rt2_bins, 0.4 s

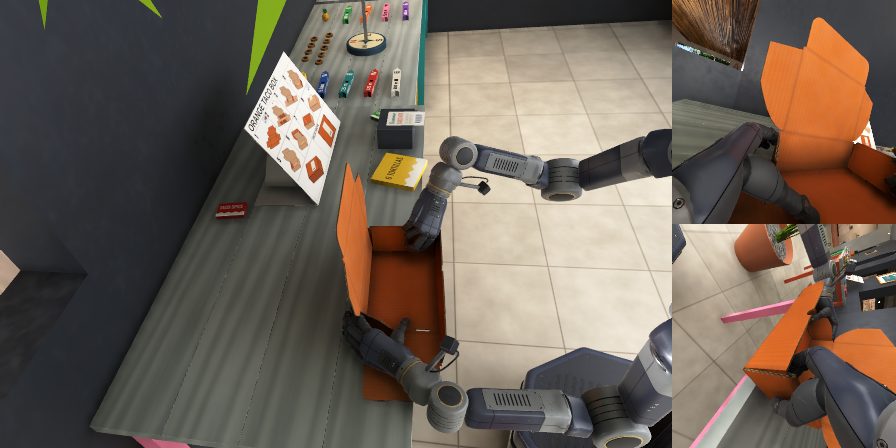R 598 -18 36, 55 5 -83, -27 95 -12, 18, tips 16 32 124, 24 66 125, 6 63 123, -10 44 56, -21 42 51. L 598 218 29, 46 -80 -39, -86 -29 -42, 96, tips 27 16 121, 21 -101 126, 4 -107 125, -13 -107 122, -28 -105 102. Base. Camera 354 710 874, 37 -60 -70, -90 -42 -12

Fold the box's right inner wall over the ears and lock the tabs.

0 128 128 123 105 123 129 189 128 125 128 128 131 128 128 131 129 128 128 128 128 128 128 128 128 128 128 128 128 0 126 128 128 128 128 128 128 128 128 128 128 128 128 128 128 128 128 128
